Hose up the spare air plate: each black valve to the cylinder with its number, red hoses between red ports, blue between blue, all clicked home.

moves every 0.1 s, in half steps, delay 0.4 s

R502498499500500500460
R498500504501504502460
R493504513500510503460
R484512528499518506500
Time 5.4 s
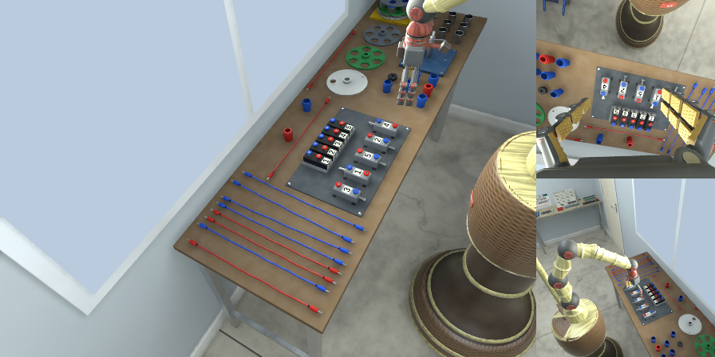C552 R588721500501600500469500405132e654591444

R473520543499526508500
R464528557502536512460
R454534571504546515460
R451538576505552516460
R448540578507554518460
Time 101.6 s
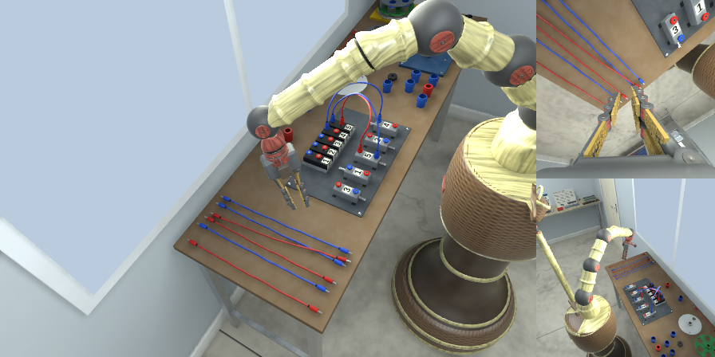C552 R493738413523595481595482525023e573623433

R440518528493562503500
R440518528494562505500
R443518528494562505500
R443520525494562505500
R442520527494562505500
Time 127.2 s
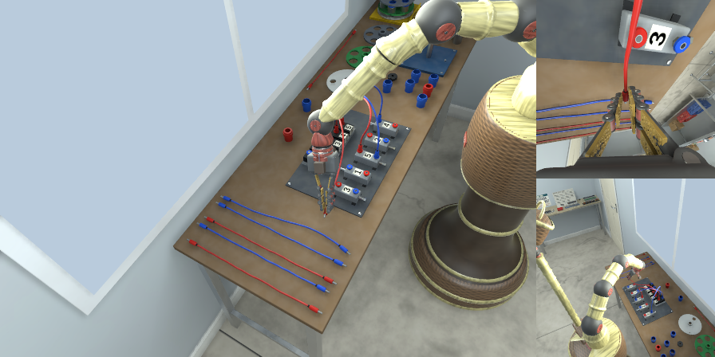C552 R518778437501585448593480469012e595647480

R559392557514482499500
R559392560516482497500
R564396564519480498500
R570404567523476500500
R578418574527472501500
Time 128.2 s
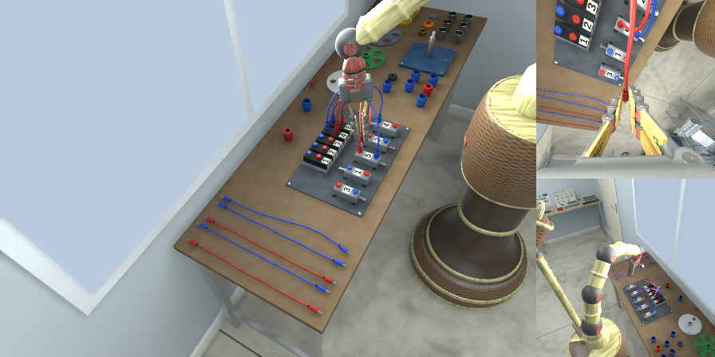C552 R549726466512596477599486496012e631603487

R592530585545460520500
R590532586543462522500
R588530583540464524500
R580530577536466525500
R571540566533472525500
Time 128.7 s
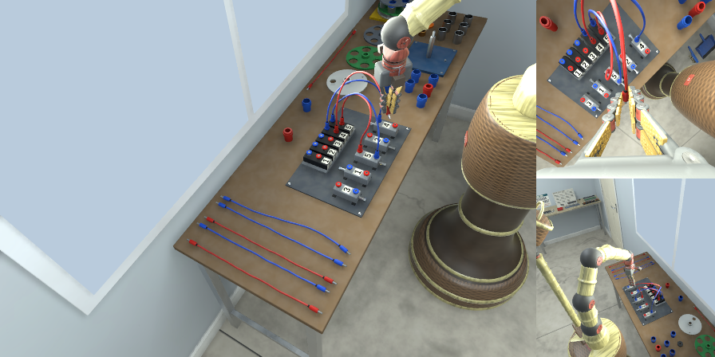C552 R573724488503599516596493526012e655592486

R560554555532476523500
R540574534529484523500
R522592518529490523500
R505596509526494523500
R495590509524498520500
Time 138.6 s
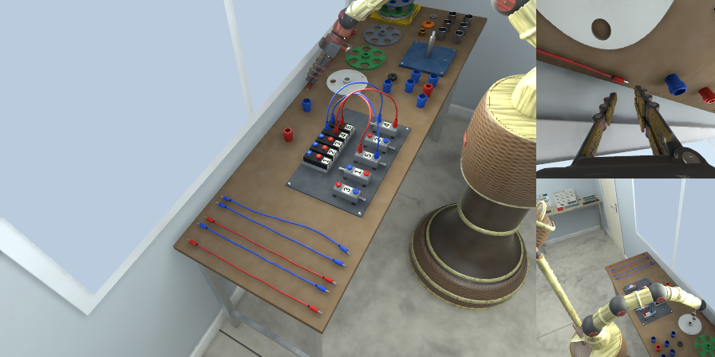C552 R519778606444582488504488401036e618653559

R500496497
R500498497
R497506500
R493516501
R488528502
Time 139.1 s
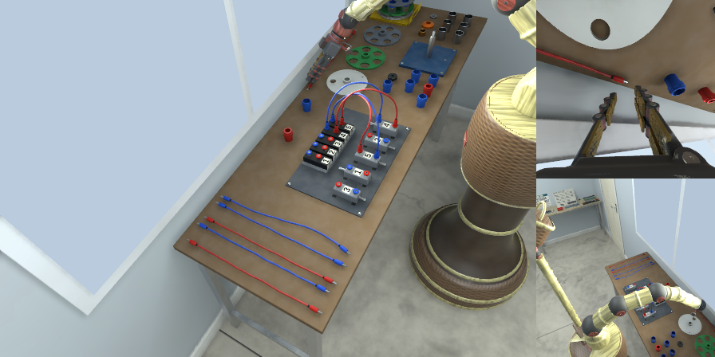C552 R519778605444582488504488401036e618653559

R487534503
R491532502
R497526500
R502516499
R503508497
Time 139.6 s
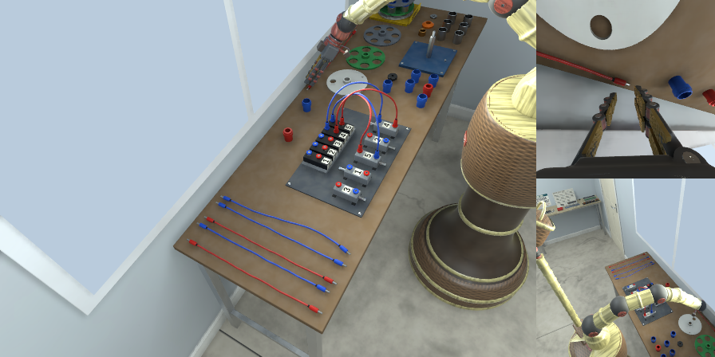C552 R517783606445582487504488401036e616657560

R503502497
R502498496500500500497
R505496496500498500500
R505496496502496499500
R509496495502492499500
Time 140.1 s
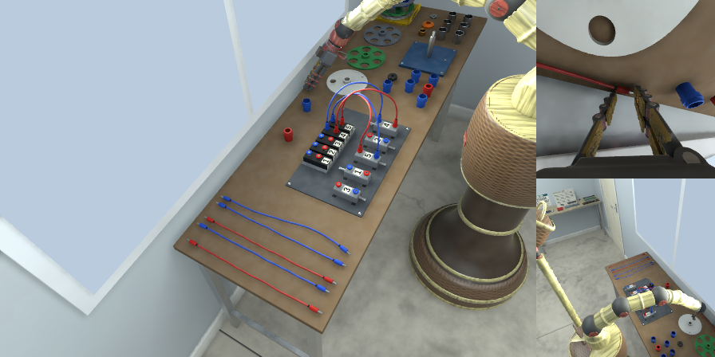C552 R516789607444582487504488401036e615663561

R511496494500488500500
R513494494500484500500
R515496493500480497500
R515496493500480497500
R513498494500480497494
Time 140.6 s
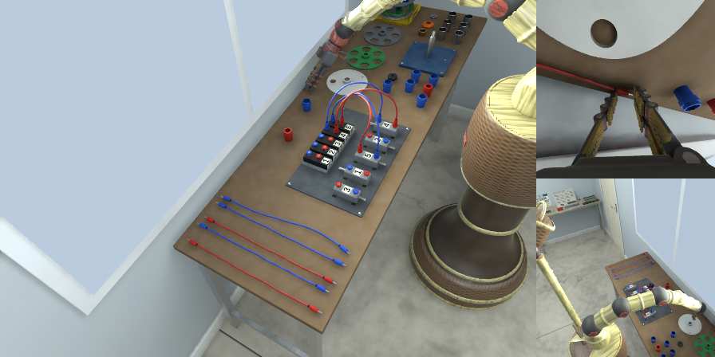C552 R517789606446583485508488401033e615663561

R512498493500480497500
R511496494502480499500
R509496495502480499500
R512496496502478499500
R510496497500478497500
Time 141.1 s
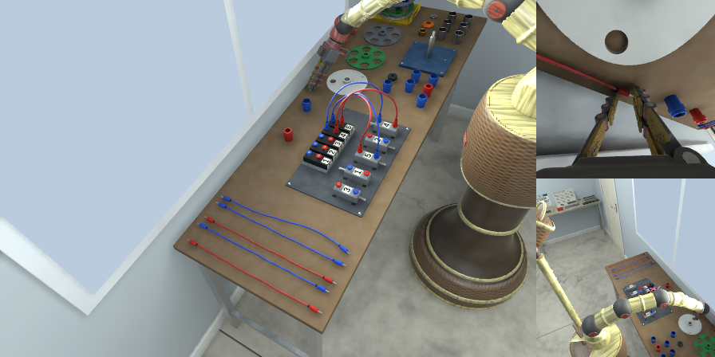C552 R521789605451584475527488404027e616667564

R512496496500480497500
R511496494502480499500
R511496494502480499496
R511496494500480500500
R511496494500480500500
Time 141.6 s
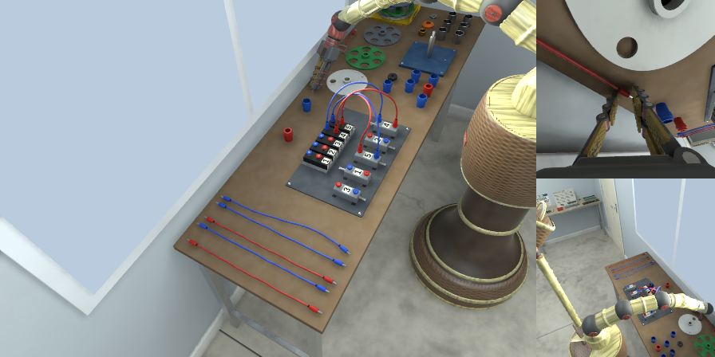C552 R523789605458585467545488411027e615671566

R512498496502480499500
R511496494502480499500
R511496494502480499500
R511496494500480500500
R511496494500484500500
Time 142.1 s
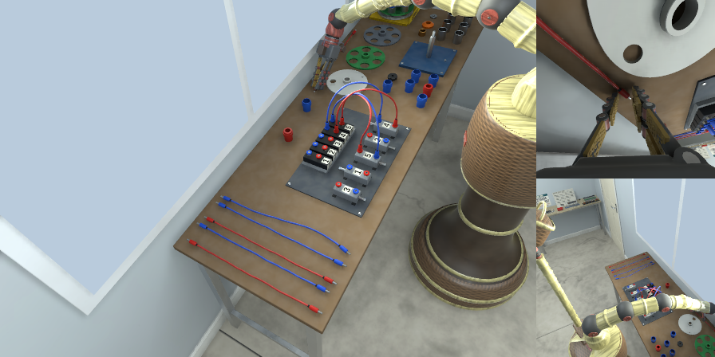C552 R525789604465585461559488420027e615675567

R509496495500488500500
R506498498
R506500498500496500500
hold
hold
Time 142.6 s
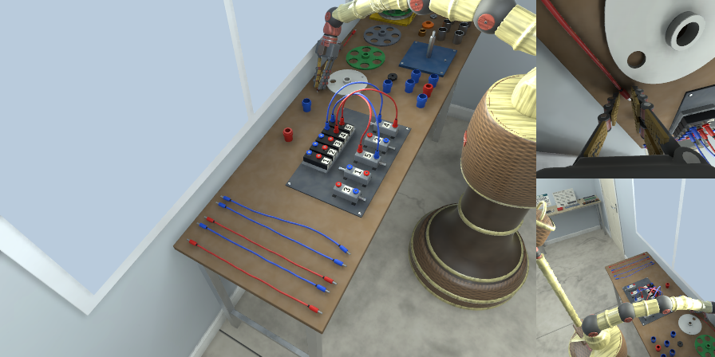C552 R527789604472586457571488431023e614681567

R502498496
hold
hold
R505498493503492500500
R508498494503482500477
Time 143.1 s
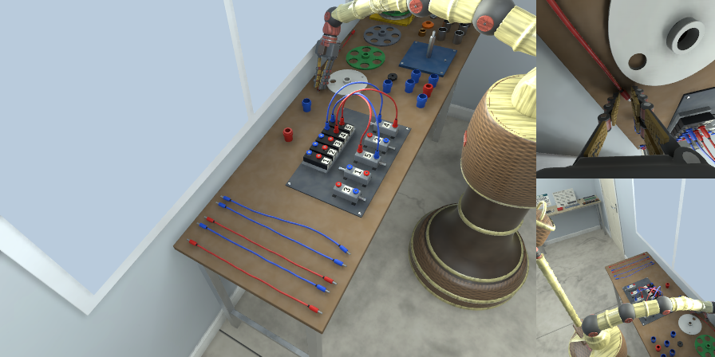C552 R528789604474586456573487433023e614683568

R506498495500486500500
hold
hold
hold
hold
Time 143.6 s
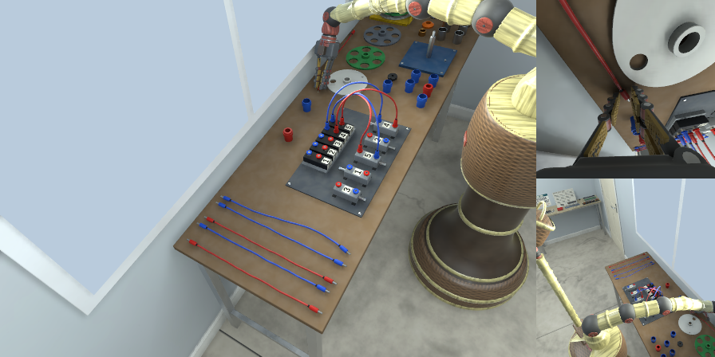C552 R528789604477586454578488438023e613685568

hold
R502498496
hold
hold
hold
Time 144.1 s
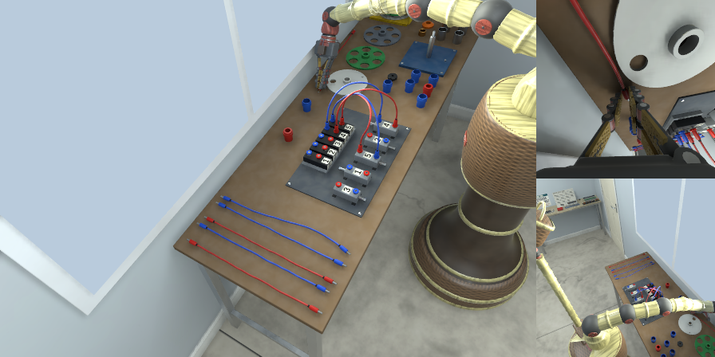C552 R528789604478586454578487439013e613687568

hold
R503490495
R507478492
R512458490
R519442485
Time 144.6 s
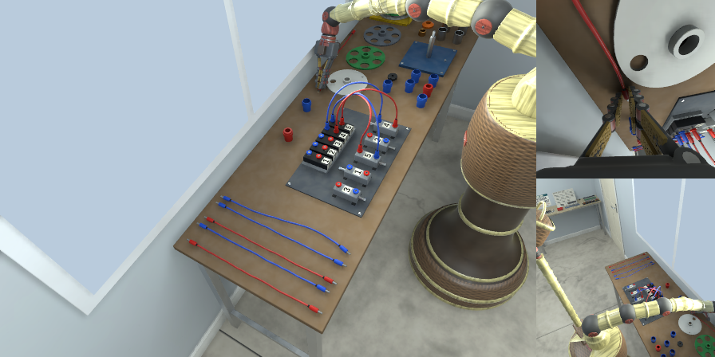C552 R528789604478586454578488439012e613687568

R528420475503498497500
R539406463505498496500
R548396454506498495500
R554396446508498494500
R556394442509496492500
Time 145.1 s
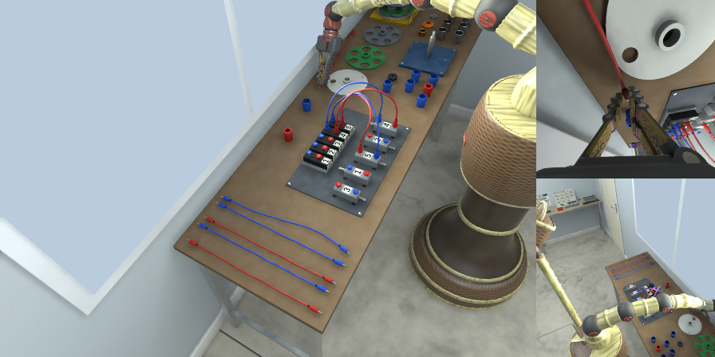C552 R531781602477586454578488439012e614676567

R559392439509496492500
R558390438508496491500
R555390435508496491500
R546394424510496490500
R536402411514496489500
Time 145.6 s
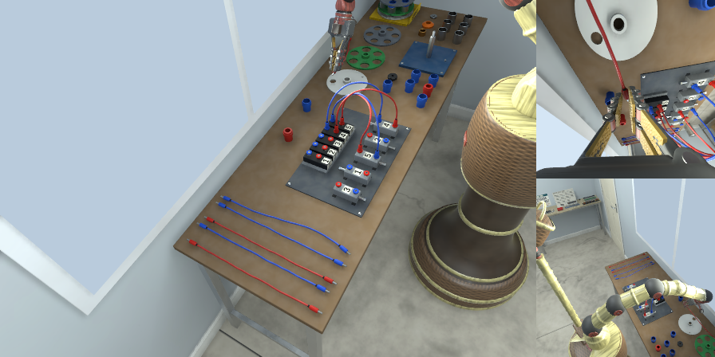C552 R544755589481590461579490439012e622640556

R519414397516496487500
R501426386517496486500
R483446380517496486500
R470462380517496486500
R458476382518496488500
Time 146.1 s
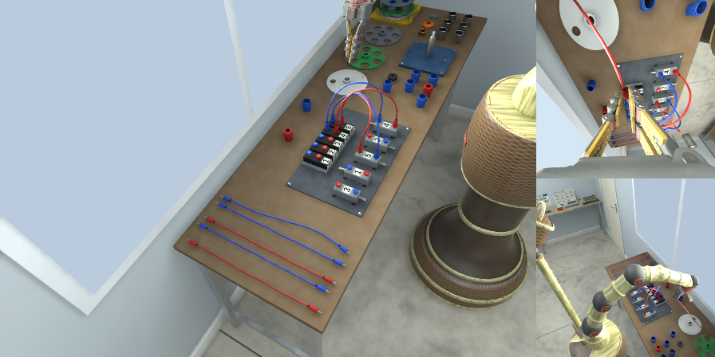C552 R555729569489595471579491440012e635612536

R451484385518496488500
R451490385517496489500
R451492385517498489500
R452490387518498491500
R453492391518498491500
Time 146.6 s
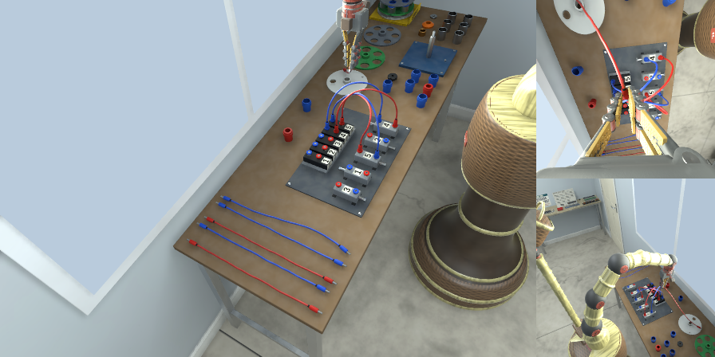C552 R548718539501599488580492441012e636602514

R459492405515498493500
R467492421511498494500
R478494444506498495500
R485494466505498496500
R495496484
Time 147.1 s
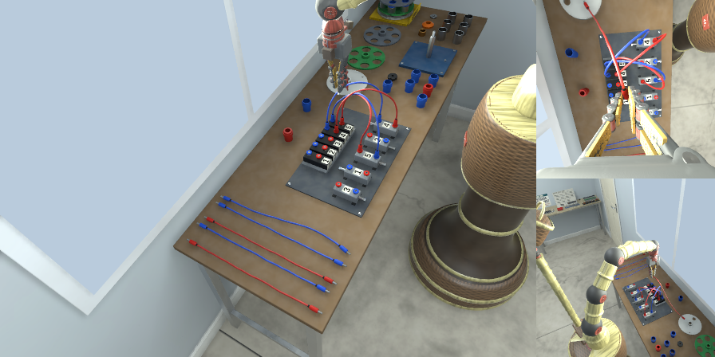C552 R534716509512599505581493441012e625607498

hold
hold
hold
hold
hold
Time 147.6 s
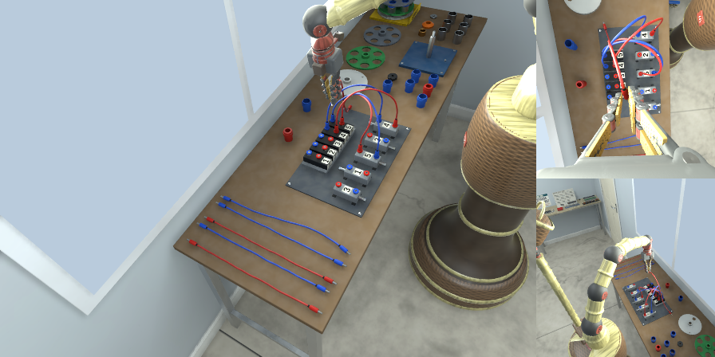C552 R528716498515598511581494442012e618612490

hold
hold
R504496505
R505496506
hold
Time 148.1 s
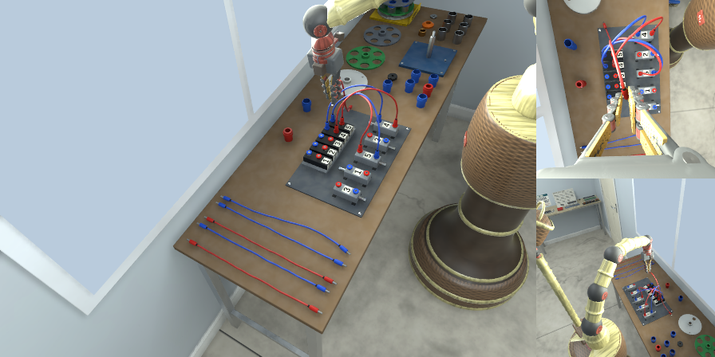C552 R528716498515598510581494442012e618612490

hold
hold
R499500514503502500500
R494504531504502499500
R490508554506504498500
R485512574507506497500
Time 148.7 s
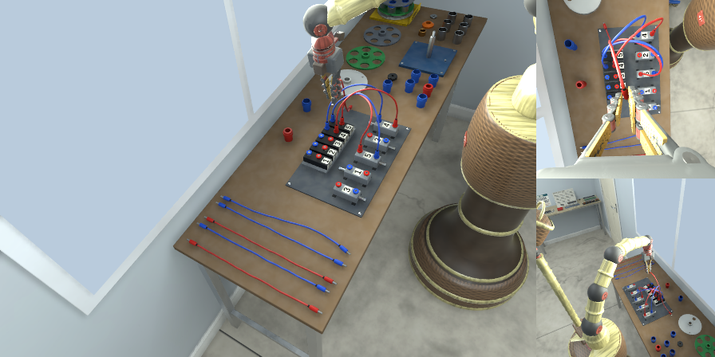C552 R529716498515598510581494442012e618611490

R480518596509508495500
R473526607512510496500
R461542588512514496500
R449558551515516496500
R447568486513514497500
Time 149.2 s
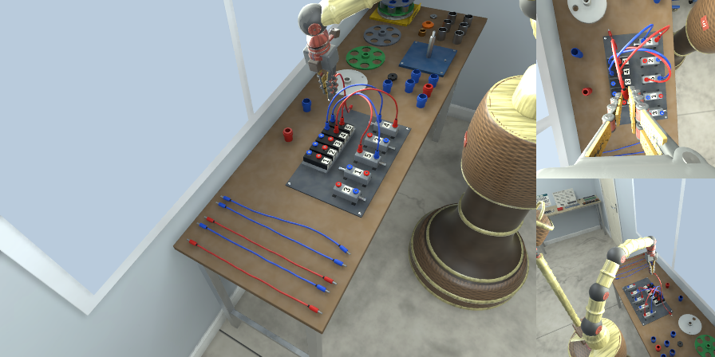C552 R526718508517598514579494440012e614615494

R455568428512510496500
R477562405517500492500
R499560413523492484500
R518552434528486477500
R532550454533482474500
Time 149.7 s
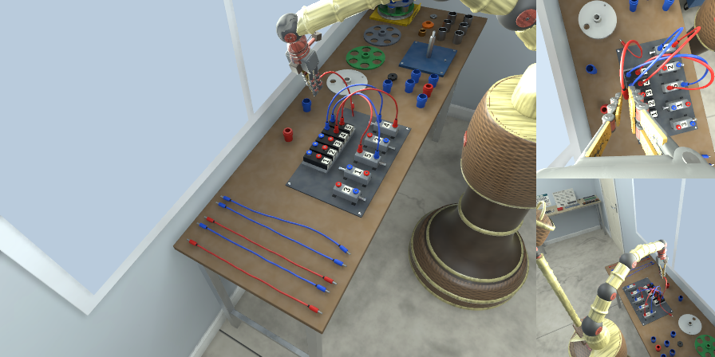C552 R513733522526594521570497429012e596639497

R539546463535478474500
R540546467535480474500
R539544481532484479500
R538548500529490482500
R536546519521494485500
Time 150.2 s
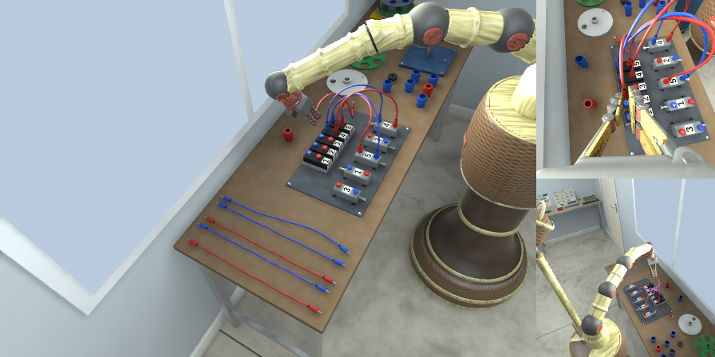C552 R513747505537583542576499435012e588655482

R531544529518498488500
R525536531514498491500
R521530526511500494500
R517518517507500497500
R513510513505500496500
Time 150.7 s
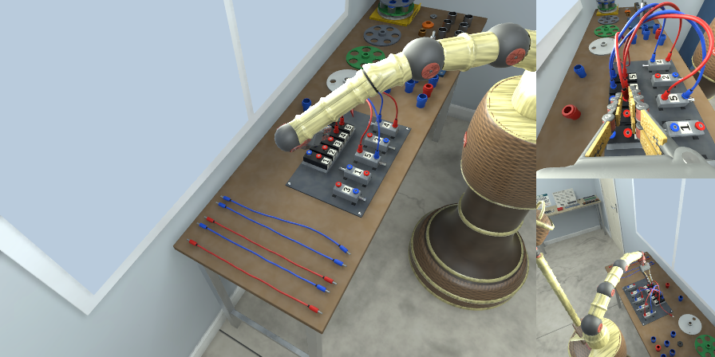C552 R523760501544559567584500445012e586670471

R508502507
hold
hold
hold
hold
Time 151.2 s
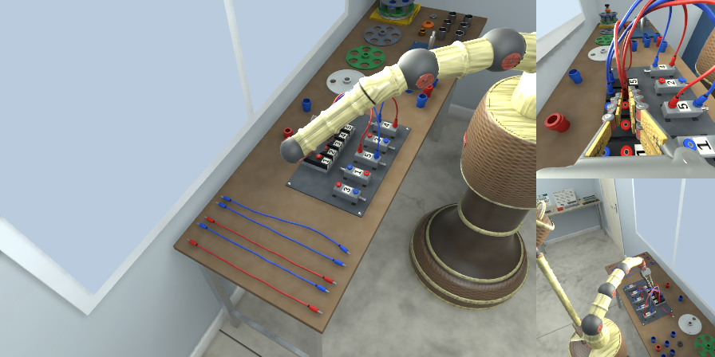C552 R527768507547550573584500446012e584678471

hold
hold
hold
hold
hold
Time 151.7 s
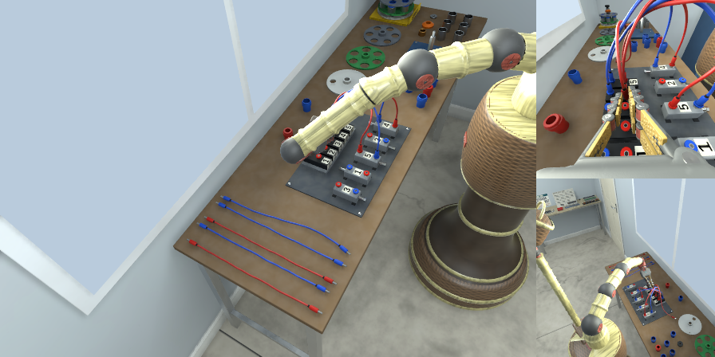C552 R527768507547550573584500446012e584678472

hold
R503500500501500504500
R501502502502500509500
R500506500504500512500
R498506501504500515500
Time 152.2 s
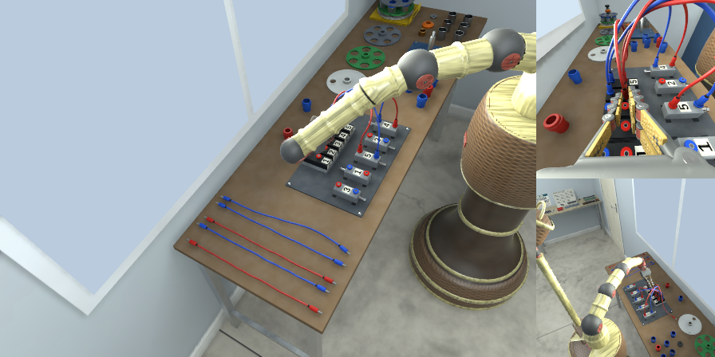C552 R527768507547550573584500446012e584678472

R498506501504500515500
R501504502503500510500
R505506503
R507506505
R506506508
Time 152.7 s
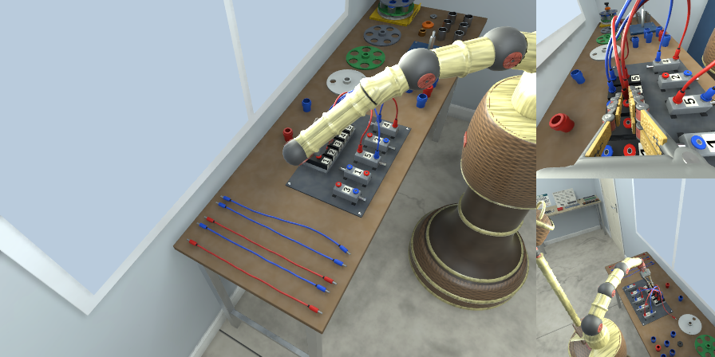C552 R526770507542552574583511446012e585676471

R505506506
R505506503
R504506502
hold
R504504502
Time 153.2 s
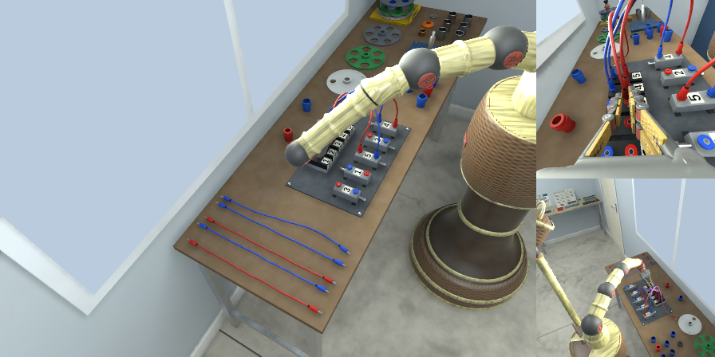C552 R526773508541552575583512446012e585677471

hold
hold
R504498502497500500500
R501490502496500495500
R501480502494500489500
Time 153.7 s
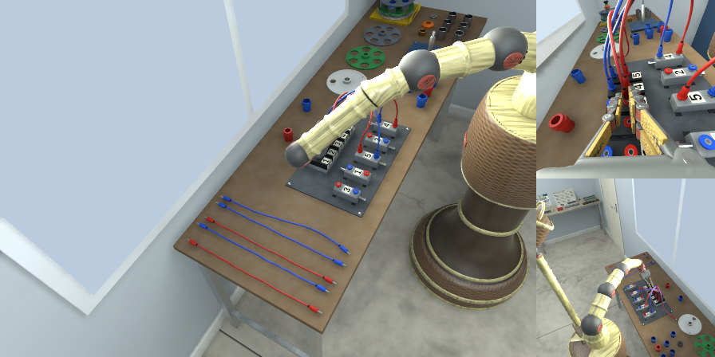C552 R526773508541552575583513446012e585678471

R501468502493500485500
R501468502494500487500
R504478502497500490500
R504490502501500494500
hold
